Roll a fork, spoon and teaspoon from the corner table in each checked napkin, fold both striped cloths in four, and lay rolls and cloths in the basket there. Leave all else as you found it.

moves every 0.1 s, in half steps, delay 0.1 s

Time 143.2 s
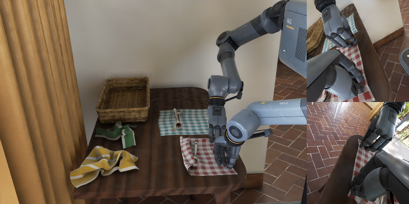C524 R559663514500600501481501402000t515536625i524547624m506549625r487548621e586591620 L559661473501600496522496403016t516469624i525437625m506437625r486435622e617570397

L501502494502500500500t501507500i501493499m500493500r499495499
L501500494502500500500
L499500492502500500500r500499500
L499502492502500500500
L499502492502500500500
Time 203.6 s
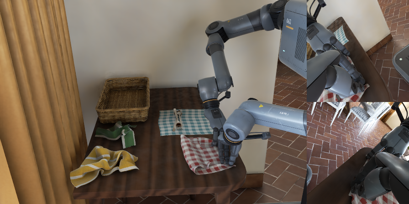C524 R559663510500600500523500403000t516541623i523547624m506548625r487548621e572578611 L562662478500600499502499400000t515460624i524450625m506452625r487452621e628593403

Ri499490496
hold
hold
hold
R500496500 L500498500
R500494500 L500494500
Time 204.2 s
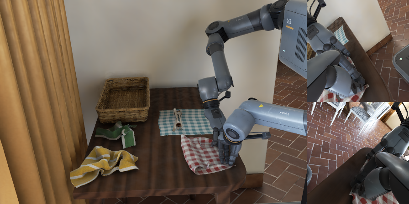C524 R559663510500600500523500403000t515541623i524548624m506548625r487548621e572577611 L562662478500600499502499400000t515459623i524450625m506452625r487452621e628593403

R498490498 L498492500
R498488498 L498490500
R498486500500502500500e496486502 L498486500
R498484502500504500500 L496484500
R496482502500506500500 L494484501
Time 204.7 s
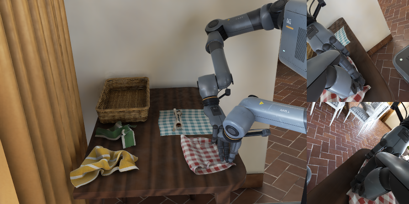C524 R558660510500600500521500402000t515541623i524548624m506548625r487548621e571576611 L561659478500600499502499400000t515458623i524451625m506452625r487452621e628592403

R494480503500506500500 L494482499
R492478503500506500500 L494478497
R492478503500506500500 L492478497
R494486501500504500500 L494486499
R498496500 L498496500
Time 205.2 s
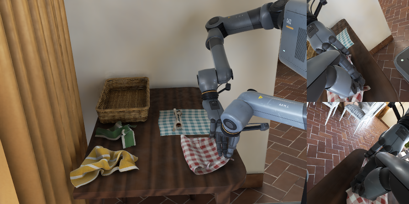C524 R556654510500600500516500401000t515541623i524548624m506548625r487548621e572573614 L559654478500600499502499400000t515458623i524451625m506452625r487452621e626590402

hold
hold
R494484501500502500500 L494484499
R484468500500504500500 L488468497500498500500
R480464498500504500500 L484464498
R480466498500504500500 L480468498500498500500
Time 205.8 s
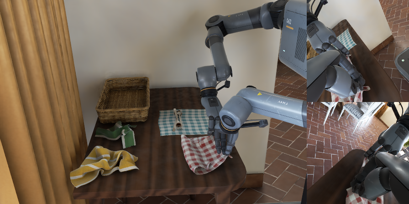C524 R554651510500600500514500401000t515541623i524548624m506548625r487548621e571571614 L558651478500600499502499400000t515458623i524451625m506452625r487452621e625589401

R476468499500504500500 L477468497
R474470499 L475472495
R470470498500504500500 L471474497502498500500
R468472498500504500500 L468474498
R468478500500504500500 L468478498500498500500
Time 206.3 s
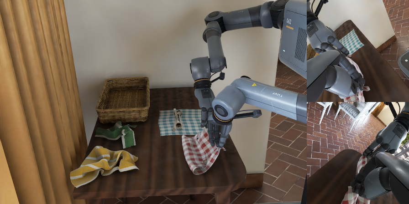C524 R547641510500600500510500401000t515541623i524548624m506548625r487548621e570566614 L550642477500600500504500400000t515458623i524451625m506452625r487452621e620587402

R466480498500504500500 L468482498
R468484498 L470486498500498500500
R470488498500502500500 L471488497500496500500
R471490497500504500500 L471490497500496500500
R472490499e493490491 L473492497
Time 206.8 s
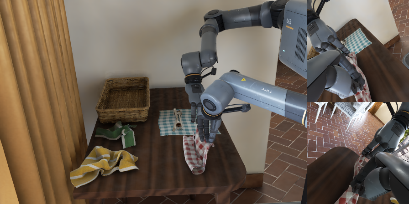C524 R538637510500600500508500400000t515541623i524548624m506548625r487548621e568565612 L543637476500600500506500400000t515458623i524451625m506452625r487452621e615588403

R472492499500504500500 L474494499498498500500
R474496499 L476496499498496500500
R484498498 L484498500
hold
hold
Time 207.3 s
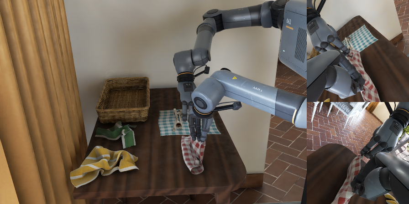C524 R531636509500600500505500400000t515541623i524548624m506548625r487548621e567564609 L536636476500600499509499400000t515458623i524451625m506452625r487452621e610588405

hold
hold
hold
hold
hold
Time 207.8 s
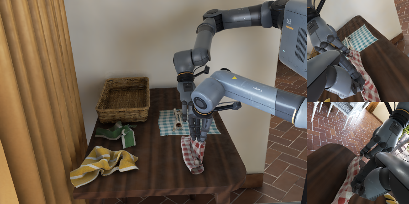C524 R531636509500600500505500400000t515541623i524548624m506548625r487548621e567564609 L536636476500600499509499400000t515458623i524451625m506452625r487452621e610588405

R490500501500502498500 L490492499502500498500
R480502500500504496500 L480488498502500496500
R474502499501504494500 L474490499500500496500
R474504499501502494500 L474494499500500496500
R474506499499502494500 L474500499499500494500
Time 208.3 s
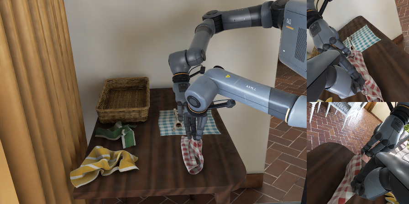C524 R527636509504600500503500400000t515541623i524548624m506548625r487548621e566564607 L532634475503600500509499400000t515458623i524451625m506452625r487452621e607588407

R474510499499504492500 L472504499499498494500
R474514501501504492500 L470510500499498494500
R474516501501504494500 L470516498501498492500
R476516501501504494500 L472520499501498492500
R478516499499504494500 L474518499499498494500
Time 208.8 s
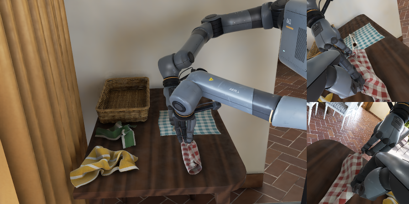C524 R520640509511599500500500400000t515541623i524548624m506548625r487548621e564568602 L524637475510600500510499400000t515458623i524451625m506452625r487452621e599589412

R478518501500502496500 L476520499498498496500
R480522500502502496500 L478522499500498496500
R480522500502504496500 L478524499500498496500
R482522500500504496500 L480526498500498496500
R484524500500502496500 L480526498500498496500
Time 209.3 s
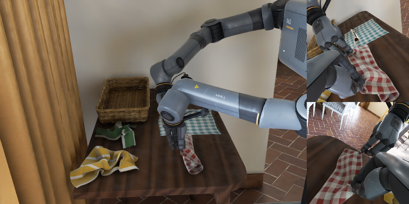C524 R515645509515599500497501400000t515541623i524548624m506548625r487548621e563572596 L518643474515599500512498401000t515458623i524451625m506452625r487452621e593591418

R484526502502502496500e495508472 L482526498500500496500
R484526502502502496500 L486528500500500496500
R486526500 L486530500500500496500
R490526499500502498500 L488532499500500496500
R492524501500502498500 L490530501
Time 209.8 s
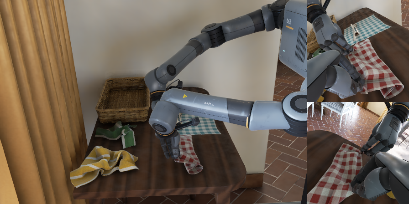C524 R511653509519598500495501400000t515541623i524548624m506548625r487548621e562576589 L513652474519598500512498401000t515458623i524451625m506452625r487452621e587592424

R496522500 L494526501500500498500
R500520500 L500524500
R502520500 L504520500
R502518500 L504518500
L502512500
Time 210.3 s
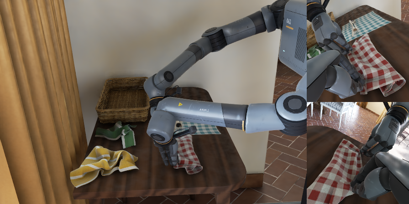C524 R510659509520598500495501400000t515541623i524548624m506548625r487548621e563580584 L513659474521598500512498401000t515458623i524451625m506452625r487452621e586594429

hold
hold
hold
R502500500500500498500
R500500500t504516494i499492497m500495497r500502500 Lt504484494i499510496m500504497r500498500
Rt502503498i500503500m500505499r499510501 Lt503497498i500497501m500492501r499490501
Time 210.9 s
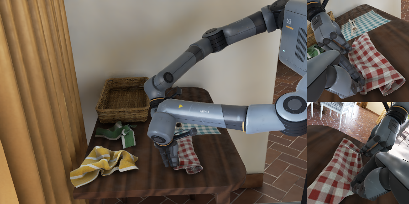C524 R510659509521598500495501400000t515541623i524548624m506548625r487548621e563580584 L513659474521598500512498401000t515458623i524451625m506452625r487452621e586595429

Rt502488500i501514501m500513500r499514500 Lt502511500i501487501m500488500r499486500
R500500500t502483501i502518501m500516500r499515500 Lt502517501i502482501m500483500r499485500
Rt501486501i502516500m500511500r499509499 Lt502518501i502483500m500486500r499491499
Ri501510499m500509499r499508500 Lt500509500i501490499m500492499r499492500
Rm500505500 Li500497499
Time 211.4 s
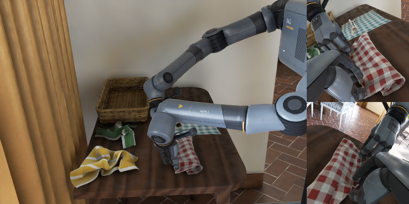C524 R510659509521598500495501400022t517526624i525566625m506564625r486565621e563580584 L513659474521598500512498401025t517474624i525432625m506433625r486435621e586595429

Lr500497500
hold
L500500500
hold
R498500500 L498500500
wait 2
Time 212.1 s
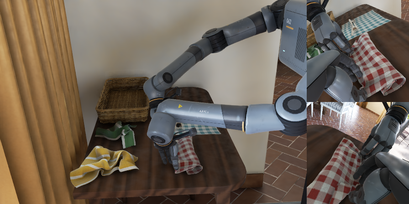C524 R510659509521598500495501400027t517525624i525569624m506568625r485569621e563580584 L512659474521598500512498401027t517476623i525431625m506432624r485431621e585594429

R500500500 L500502500
R500502500
R498502500 L498500500
L498500500
hold
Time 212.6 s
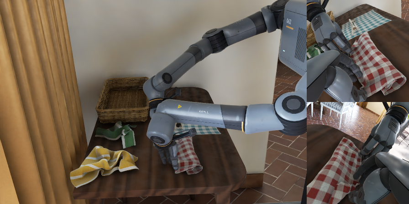C524 R509660509521598500495501400027t517525624i525569624m506568625r485569621e563580583 L512660474521598500512498401027t517476623i525431625m506432624r485431621e585594429

L500500500
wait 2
R494470499500502502500t500495500i500505500m500505500r500505500 L496484500
R490444499502506502500t500489500i501510500m500511500r499511500 L492468501
R494454499502516504500t500485500i501515500m500515500r499515500e494466535 L494462501
R504478496503524506500t500488500m500512500e499472540 L498466498500498500500
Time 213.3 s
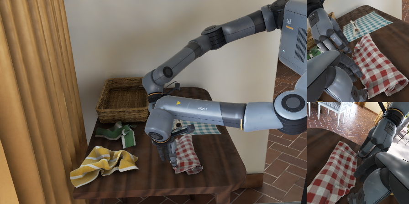C524 R508652509519598500488502401047t517516624i526579624m506579625r485579621e562575588 L511654474521598500512497401027t517476623i525431625m506432624r485431621e584593429

R507490495503528508500e501474540 L499472494500494504500
R511492493503528508500 L503478492499492506500
R513492490501528508500 L508482485499492508500
R515494490501528510500 L512482479499492508500
R517496492503528508500 L513482472499490508500
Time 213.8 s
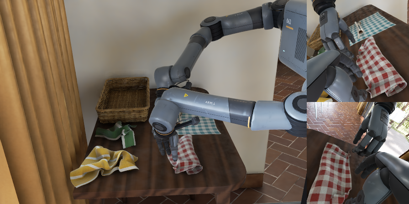C524 R510650507512599499465503406059t516509624i527585624m506585625r484585621e562570595 L512649472515599500518497402027t517476623i525431625m506432624r485431621e588592423

R519496490503528508500 L515484470501490508500
R519498488503528508500 L518486468501492508500e536490462
R519498490501528508500 L518486464499492506500
R519500490501530508500 L520488461499490506500
R517500488503530508500 L518488464499490508500
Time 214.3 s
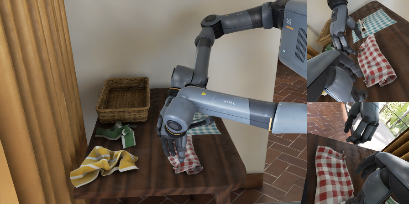C524 R515649504504600499442502419059t516509624i527585624m506585625r484585621e564569600 L516644463508600500527498404027t517476623i525431625m506432624r485431621e598590413

R515498488503528506500 L520488463499490508500
R515500488500528504500e508526497 L520488463499492508500
R513502490500530502500e505524491 L518490466499492506500
R513502490500530502500 L516490468500490504500
R515504490500530500500 L516490468500490502500
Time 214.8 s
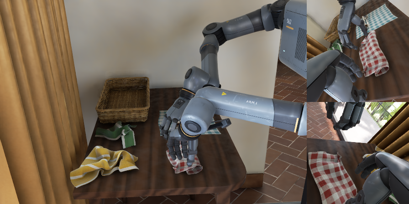C524 R519649501500600500419500441059t516509624i527585624m506585625r484585621e567579599 L521641452500600500536500407027t517476623i525431625m506432624r485431621e611587404

R515504488500530500500 L517490470500492502500
R515504488500528500500 L517490470500492500500
R515506488500528500500 L517490470500492500500
R515508488500530500500 L517490472500492500500
R515508488500530500500 L519492470500492500500
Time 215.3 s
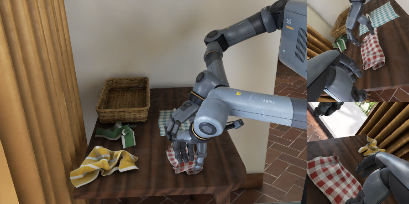C524 R523650498500600500407500463059t516509624i527585624m506585625r484585621e568585595 L525638444499600500543500410027t517476623i525431625m506432624r485431621e618583401

R515508488500528500500e501516472 L519492470500492500500
R515508488500528500500 L519492472500490498500
R515510488500530500500 L519492470500490498500
R515510488500528500500 L519494472500492500500
R511506493500516502500 L512498482
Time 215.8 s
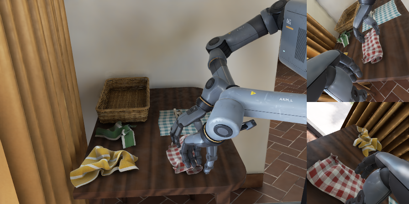C524 R527653495500600500400500491059t516509624i527585624m506585625r484585621e569590587 L530636436500600499550499414027t517476623i525431625m506432624r485431621e625579397

hold
hold
hold
hold
R500508500
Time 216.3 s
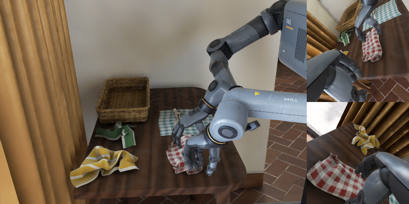C524 R528653494499600500400499495059t516509624i527585624m506585625r484585621e569592585 L531636435500600499551500414027t517476623i525431625m506432624r485431621e627578396

R500518502
R500522502
R500522502
R500524502
R500524502
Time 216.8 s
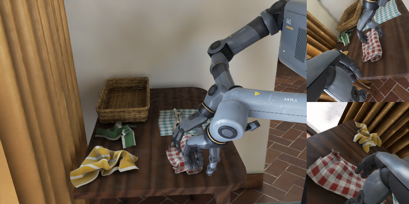C524 R528658495499600500400499495059t516509624i527585624m506585625r484585621e570594584 L531636435500600499551500414027t517476623i525431625m506432624r485431621e627578396

R500522504e502502498
R500518504
R498510502
hold
hold
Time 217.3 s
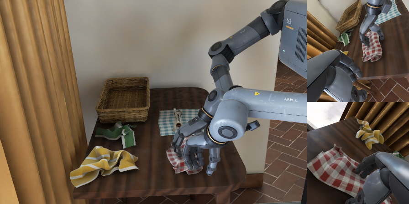C524 R528663495499600500400499495059t516509624i527585624m506585625r484585621e571595584 L531636435500600499551500414027t517476623i525431625m506432624r485431621e627578396

hold
R500500500t500506500i499494500m500495500r500495500
R498500500
Rt500506500m500495500r500495500
Rt500504500i500495500m500495500r500495500
Rt500504500i500495500m500495500r500495500
Rm500495500r500495500
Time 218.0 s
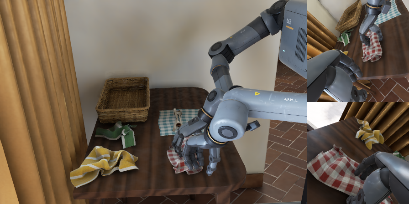C524 R527663495499600500400499495047t517515624i526578624m506579625r485579621e571595584 L531636435500600500551500414027t517476623i525431625m506432624r485431621e627578396

Rt500504500i500496500m500495500r500494500
Rt500504500i500496500m500495500r501494500
Rt500504500i500496500m500494500r501494500
Rt500505500i500496500m500494500r501494500
Rt500505500i500496500m500494500r501494500
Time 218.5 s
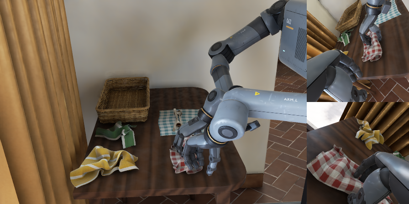C524 R527663495499600500400499495034t517521624i526571624m506571625r485569621e571595584 L531636435500600499551500414027t517476623i525431625m506432624r485431621e627578396

Rt500505500i500496501m500494500r501494500
Rt500506499i500496500m500494499r501494499
Rt500506500i499495500m500494500r501493499
Rt500506500i499494500m500494500r501494500
Rt500505500i500495500m500494500r500495500
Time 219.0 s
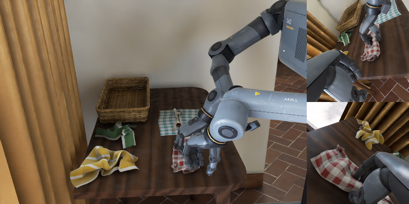C524 R527663495499600500400499495019t517527624i525564625m506562625r486559621e571595584 L531636435500600499551500414027t517476623i525431625m506432624r485431621e627578396

Rt500506500i499494500m500494500r500495500
Rt500507499i499494499m500494499r500494500
Rt500508499i499494499m500493499r500495500
Rt500503499i499494500m500493499r501494500
Rm500493499
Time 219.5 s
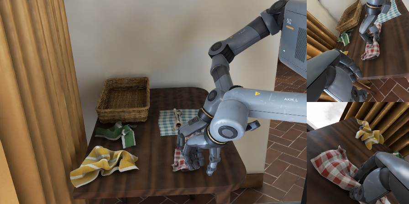C524 R527663495499600500400499495010t516530624i524558625m506555626r487553622e571595584 L531636435500600499551500414027t517476623i525431625m506432624r485431621e627578396

Ri499492499m500499499
Rt501506499m500497499
Rt501512497i499493497m500496498r500498499
Rt502517496i499491496m500495498
Rt502521494i499489495m500494497
